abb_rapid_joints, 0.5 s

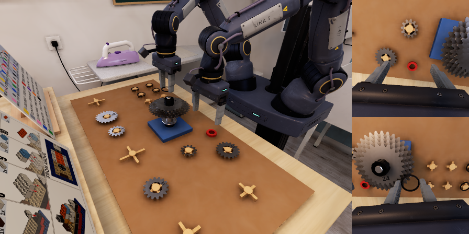R joints -8 37 12 80 -28 73 23, 523 -126 157, 0 0 -100, 11 -99 0, 41. L joints -31 39 -16 85 -10 64 27, 500 77 135, 0 0 -100, 6 -100 0, 91. Torso joints 508. Base. Camera 879 460 482, -46 -68 -56, -83 56 0
T_ROB_R: MoveAbsJ [-7.9,36.6,12.4,80.2,-28.0,72.7,22.7], vmax, fine, tool0;
T_ROB_R: g_MoveTo 40.8;
T_ROB_L: MoveAbsJ [-31.3,38.6,-15.6,85.0,-10.3,64.2,27.1], vmax, fine, tool0;
T_ROB_L: g_MoveTo 91.0;
Set_torso [508.1];
Set_base [0.0,0.0,0.0];

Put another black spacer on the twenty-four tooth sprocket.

T_ROB_R: MoveAbsJ [-14.7,45.5,13.1,66.0,-28.1,79.9,23.8], vmax, fine, tool0;
T_ROB_R: g_MoveTo 31.0;
T_ROB_L: MoveAbsJ [-24.3,36.3,-19.1,100.1,-12.1,48.8,17.5], vmax, fine, tool0;
